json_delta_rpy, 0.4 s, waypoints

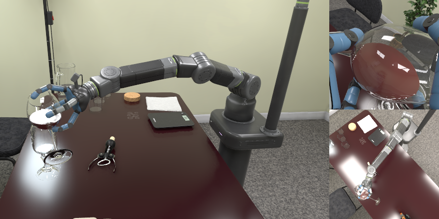R 862 329 284, 81 51 -28, 39 -84 -38, 98, tips 0 -48 146, 63 -4 147, -1 66 147, -50 -2 146. Camera 700 1196 695, -22 -88 -41, -98 21 7

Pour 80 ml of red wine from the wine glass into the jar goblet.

{"arm": {"position": {"x": -0.3, "y": 0.1, "z": 0.7}, "rotation": {"roll": 0.2, "pitch": 0.2, "yaw": 0.1}, "grip": 0.55, "thumb": {"thumb_x": 0.0, "thumb_y": 21.6, "thumb_z": -5.1}, "index": {"index_x": -45.7, "index_y": 4.0, "index_z": -9.0}, "middle": {"middle_x": 1.8, "middle_y": -42.8, "middle_z": -6.8}, "ring": {"ring_x": 40.9, "ring_y": 2.4, "ring_z": -13.0}}}
